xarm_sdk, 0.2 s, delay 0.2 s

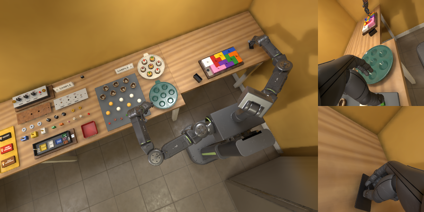R 590 -587 854, 0 0 -100, 77 -64 0, 7, tips 12 29 105, 18 48 105, 3 49 105, -7 27 56, -16 28 53. L 354 449 973, 0 0 -100, -49 87 0, 53, tips 13 -7 105, 18 -73 106, 3 -73 105, -7 -28 56, -16 -28 52. Base. Camera 3 449 2175, 28 -6 -96, -38 -93 -5
right.set_servo_cartesian([590.0, -587.1, 854.0, 179.9, -0.1, 50.2])
right.set_gripper_position(76)
right.move_thumb(11.6, 29.0, 104.8)
right.move_index(17.7, 48.4, 105.2)
right.move_middle(3.1, 49.1, 105.5)
right.move_ring(-7.4, 27.3, 56.4)
right.move_little(-16.5, 28.0, 52.8)
left.set_servo_cartesian([354.3, 448.8, 973.0, -180.0, 0.2, -150.6])
left.set_gripper_position(561)
left.move_thumb(12.7, -7.2, 104.5)
left.move_index(18.0, -73.0, 105.5)
left.move_middle(3.4, -73.0, 105.4)
left.move_ring(-7.3, -27.8, 56.3)
left.move_little(-16.4, -28.3, 52.2)
base.move(0.0, 0.0, 0.0)

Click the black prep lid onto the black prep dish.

right.set_servo_cartesian([579.7, -530.2, 933.7, 179.9, -0.1, 55.1])
right.set_gripper_position(0)
right.move_thumb(12.5, 38.0, 102.4)
right.move_index(17.3, 42.9, 103.3)
right.move_middle(3.4, 47.0, 104.7)
right.move_ring(-7.6, 27.2, 56.4)
right.move_little(-15.9, 28.1, 52.8)
left.set_servo_cartesian([354.1, 448.9, 973.0, -180.0, 0.2, -150.6])
left.set_gripper_position(564)
left.move_thumb(12.6, -7.2, 104.5)
left.move_middle(3.5, -72.8, 105.3)
left.move_ring(-7.3, -27.0, 57.0)
left.move_little(-15.7, -28.2, 52.7)
base.move(0.0, -0.1, 0.0)
